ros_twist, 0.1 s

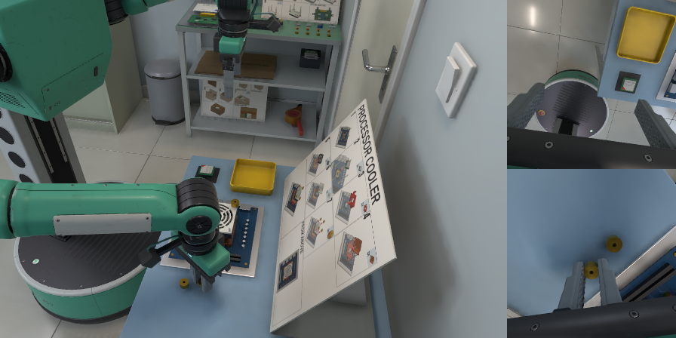R 688 -332 27, 0 -1 -100, -92 38 -1, 16. L 560 94 225, 0 0 -100, 26 -97 0, 110. Camera 909 -685 675, -26 71 -66, 93 37 4

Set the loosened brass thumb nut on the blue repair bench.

right_twist: {linear: {x: 0.000, y: 0.003, z: -0.034}, angular: {x: 0.00, y: 0.00, z: 0.00}}
right_gripper: {position: 0.009}
left_twist: {linear: {x: 0.000, y: 0.001, z: 0.000}, angular: {x: 0.00, y: 0.00, z: 0.00}}
left_gripper: {position: 0.110}
